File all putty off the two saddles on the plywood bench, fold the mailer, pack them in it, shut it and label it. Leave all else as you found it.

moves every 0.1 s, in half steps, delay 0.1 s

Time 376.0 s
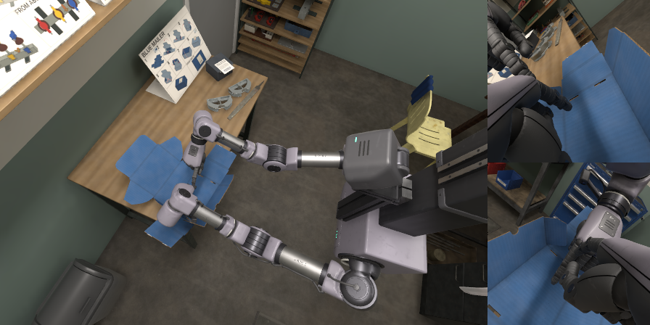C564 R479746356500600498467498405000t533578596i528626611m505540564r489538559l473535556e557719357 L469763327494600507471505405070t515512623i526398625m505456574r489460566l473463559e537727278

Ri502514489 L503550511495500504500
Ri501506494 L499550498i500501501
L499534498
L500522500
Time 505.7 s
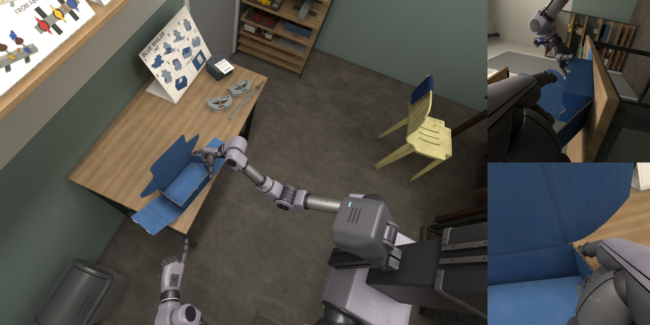C564 R479764364458572445438521575096t514471615i528628612m505540563r489537559l473536555e576758328 L457764264450564558454537420096t513530614i530357597m505460564r489463559l473464555e534771184

L527504449493524524500
L531502449491524521500
L522500465492516511500
hold
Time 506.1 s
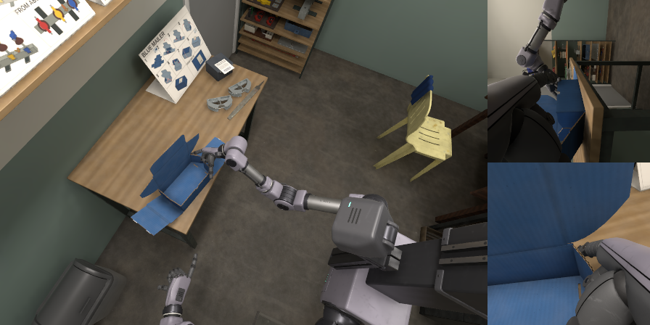C564 R479764364458572445438521575096t514471615i528628612m505540563r489537559l473536555e576758328 L462764253449556565435523428096t513530614i530357597m505460564r489463559l473464555e536765168

hold
hold
L502500499500500500500
hold
hold
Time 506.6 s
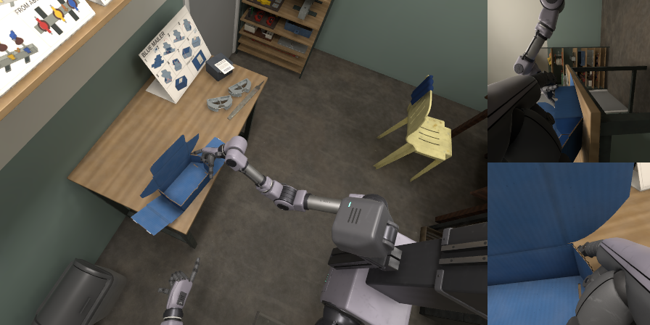C564 R479764364458572445438521575096t514471615i528628612m505540563r489537559l473536555e576758328 L463764252450557565432521429096t513530614i530357597m505460564r489463559l473464555e536764166

R500508496 B500502498
B500504496
R497508495500496500500 B500505494
R496508493 B501507492
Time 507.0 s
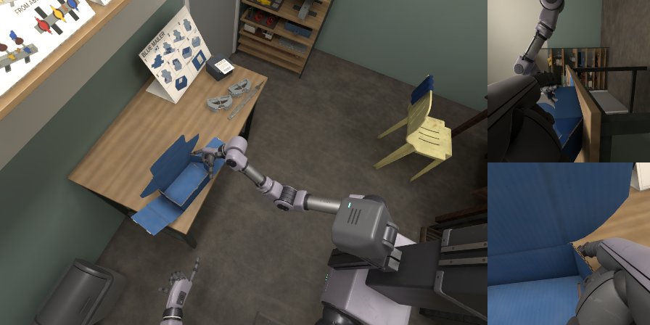C564 R480764364458572445438521576096t514471615i528628612m505540563r489537559l473536555e576758328 L463764252450557566432521430096t513530614i530357597m505460564r489463559l473464555e535764166

R494508494501494502500 B501509491
R493508492501494502500 L499500498 B501510489
R492508491500494500500 B500511487
R492508491502494499500 B500512486
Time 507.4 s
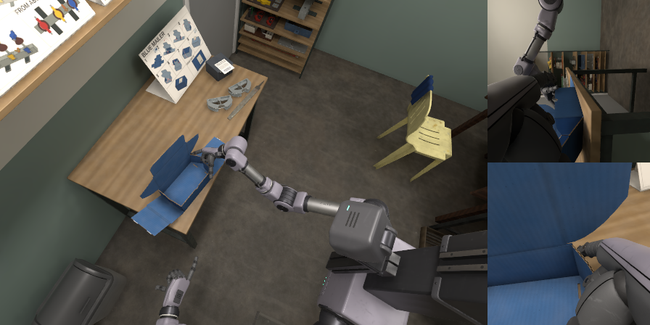C564 R479764364458572445438521575096t514472615i528627613m505540563r489537559l473536555e576757327 L461764254452557567430521432096t513530614i530357597m505460564r489463559l473464555e531764166

R492510491502492499500 B501514484
R492508491500492500500 B501515484
R492508491501492502500 B501516483
R491508489501492502500 B501516482
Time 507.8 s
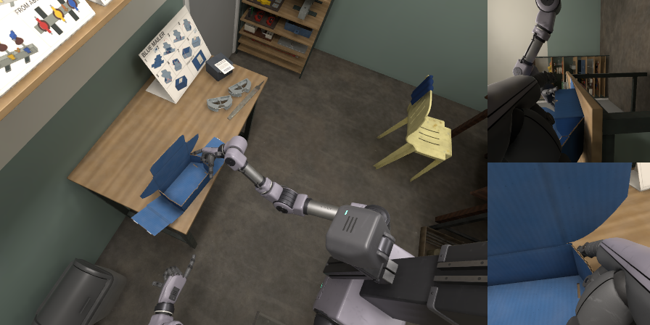C564 R479764364458572445438521575096t514472616i528627613m505540563r489537559l473536555e575754324 L458764257455557569427521436096t513530614i530357597m505460564r489463559l473464555e524764165

R491508490500492500500 B501516482
R492508491500492500500 B501516482
R491508491500492500500 B501515482
R491508492500492500500 B501515483
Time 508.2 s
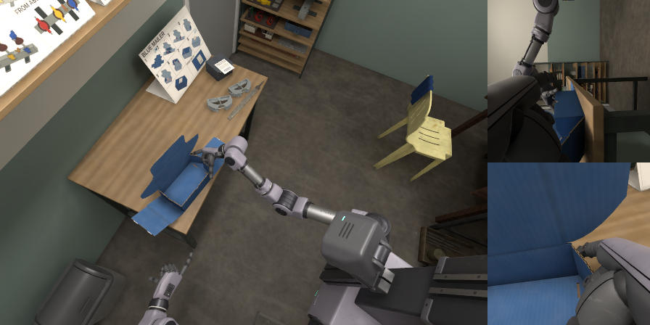C564 R480764364458572445438521575096t514472616i528627613m505540563r489537559l473536555e574752321 L454764260459557572423521440096t513530614i530357597m505460564r489463559l473464555e515764165

R494508495501494502500 B501514484
R495508494501494502500 B501514485
R495508494500494500500m500500501 B501513486
R495508494500494500500 B501511487
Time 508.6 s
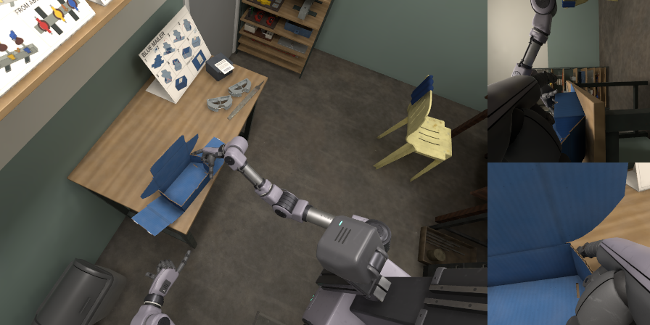C564 R480764364457572446438521576096t514472616i528626613m505540563r489537559l473536555e573750319 L452764263463557574420521444096t513530614i530357597m505460564r489463559l473464555e508764165

R496508495500494500500i500495504 B501510488
R497508497500494500500 B501509490
R497508497i500495503 B500507492
R497500497501498501500t499504502i500498501 B500505494
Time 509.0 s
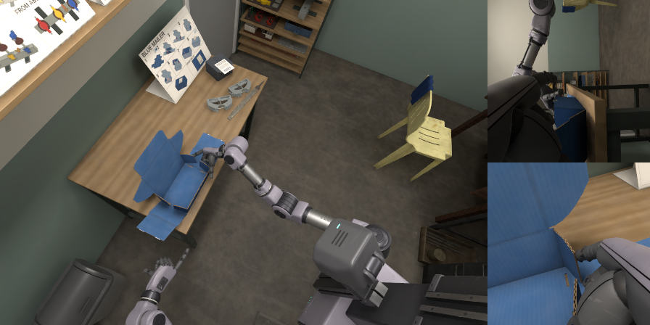C564 R480765364458572445438521576088t511477618i528621617m505540564r489537559l473536555e572748317 L450764266465557575418521446096t513530614i530357597m505460564r489463559l473464555e502764166

R499500499t500504502 B500503496
R499500501500498500500
hold
hold
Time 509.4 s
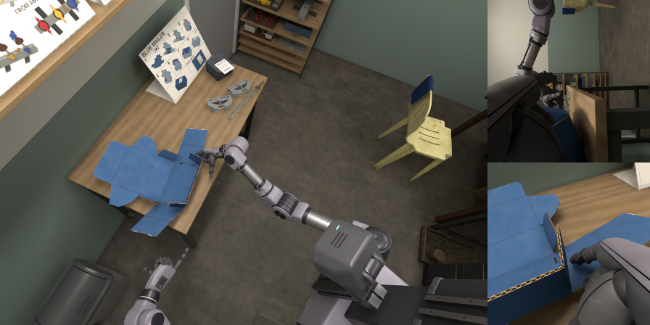C564 R480765365458572445438521575082t511481620i527617619m505540564r489537559l473536555e572748317 L450764266466557575418521447096t513530614i530357597m505460564r489463559l473464555e500764166

Ri500501500
Ri500499500
hold
hold
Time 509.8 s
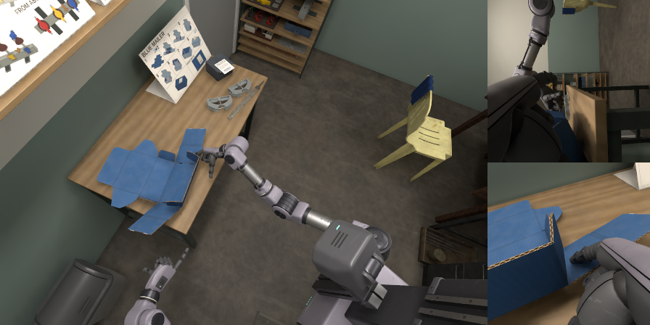C564 R481765365458572445438521575082t511482620i527616619m505540564r489537559l473536555e572748317 L450764266466557575418521447096t513530614i530357597m505460564r489463559l473464555e500764166

hold
R500504500
R500506500
hold
hold
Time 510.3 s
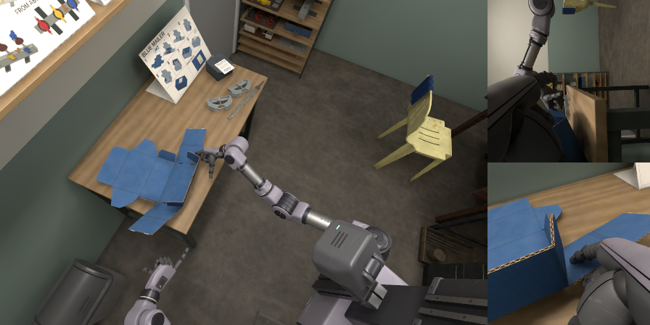C564 R481765365458572445438521575081t511482620i527616619m505540564r489537559l473536555e572748317 L450764266466557575418521447096t513530614i530357597m505460564r489463559l473464555e500764166

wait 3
R499500499
R497500500
hold
hold
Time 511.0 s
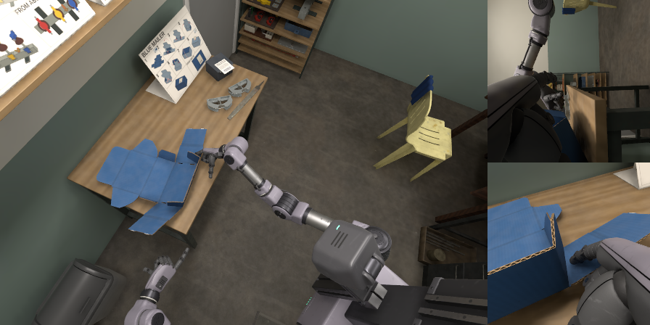C564 R480765365458572445438521575081t511482620i527616619m505540564r489537559l473536555e572748317 L450764266466557575418521447096t513530614i530357597m505460564r489463559l473464555e500764166

hold
R517484501
R535470503
R542466505
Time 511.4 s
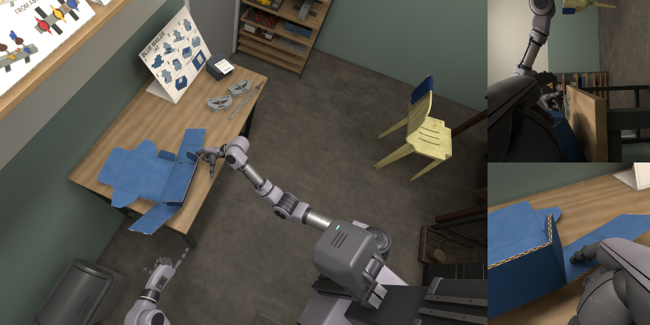C564 R483763365458572445438520576081t511482620i527616619m505540564r489537559l473536555e573748317 L450764266466557575418521447096t513530614i530357597m505460564r489463559l473464555e500764166

R542466505
R535462500
R531460499
R527458497
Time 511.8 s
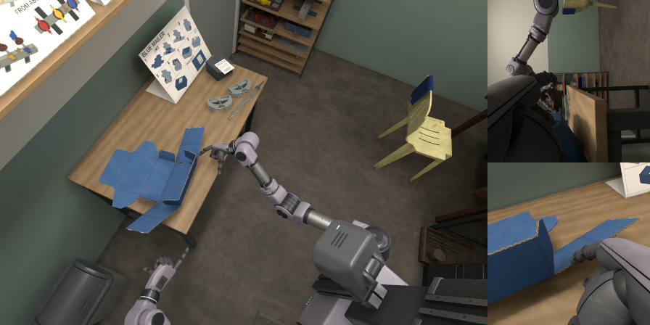C564 R491755365457572446438520576081t511482620i527616619m505540564r489537559l473536555e576752318 L450764266466557575418521447096t513530614i530357597m505460564r489463559l473464555e500764166

R527456494
R527454494
R527454494
R529454496
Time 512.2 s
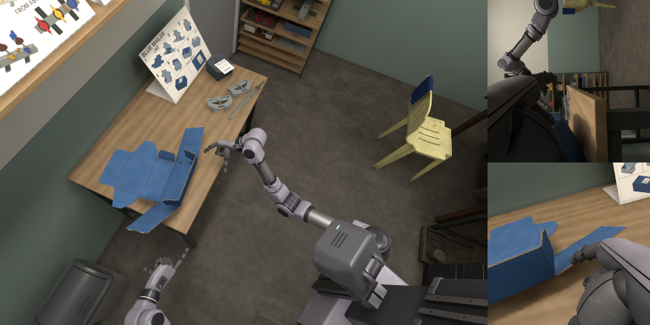C564 R497745364457572446438520576081t511482620i527616619m505540564r489537559l473536555e577752320 L450764266466557575418521447096t513530614i530357597m505460564r489463559l473464555e500764166

R526458496
R514474498
hold
hold
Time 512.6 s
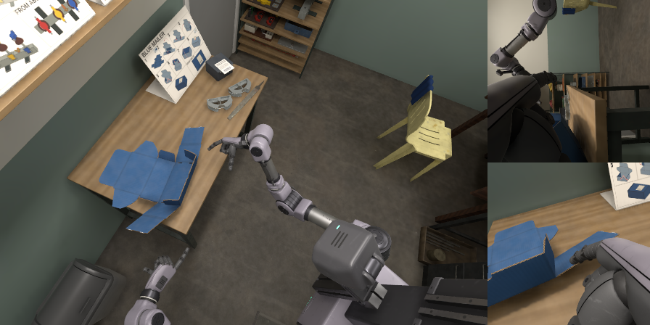C564 R502738364457572446438520576081t511482620i527616619m505540564r489537559l473536555e577750322 L450764266466557575418521447096t513530614i530357597m505460564r489463559l473464555e500764166

hold
Ri500500501
Ri500498501m500499504
Rt502502501i499495503m500500523r501497514l501498505
Rt503504502i499492504m500526552r500509545l501499527
Rt503506502i499492504m500559554r497547561l496522550
